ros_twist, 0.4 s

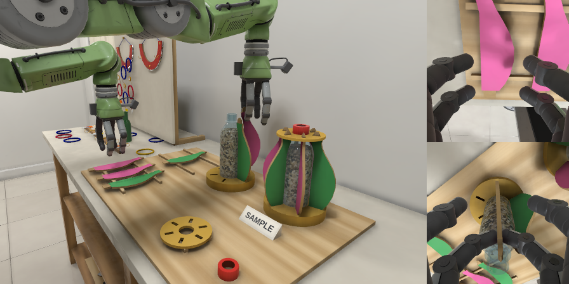R 621 -189 941, 0 0 -100, -69 -73 0, 59, tips 18 -37 147, 18 37 147, -18 9 143, -18 -6 142. L 410 165 830, 0 0 -100, -17 -99 0, 48, tips 19 32 146, 18 -32 146, -18 -32 146, -18 32 146. Base. Camera 35 -583 1066, 71 65 -27, 67 -74 1

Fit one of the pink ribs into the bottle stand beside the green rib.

right_twist: {linear: {x: 0.001, y: 0.001, z: 0.000}, angular: {x: -0.02, y: 0.00, z: 0.00}}
right_gripper: {position: 0.059}
right_thumb: {thumb_x: 0.000, thumb_y: 0.000, thumb_z: 0.000}
right_index: {index_x: 0.000, index_y: 0.000, index_z: 0.000}
right_middle: {middle_x: 0.000, middle_y: 0.000, middle_z: 0.000}
right_ring: {ring_x: 0.000, ring_y: 0.000, ring_z: 0.000}
left_twist: {linear: {x: 0.000, y: 0.001, z: -0.014}, angular: {x: 0.00, y: 0.00, z: 0.00}}
left_gripper: {position: 0.048}
left_thumb: {thumb_x: 0.000, thumb_y: 0.000, thumb_z: 0.000}
left_index: {index_x: 0.000, index_y: 0.000, index_z: 0.000}
left_middle: {middle_x: 0.000, middle_y: 0.000, middle_z: 0.000}
left_ring: {ring_x: 0.000, ring_y: 0.000, ring_z: 0.000}
cmd_vel: {linear: {x: 0.000, y: 0.000}, angular: {z: 0.000}}
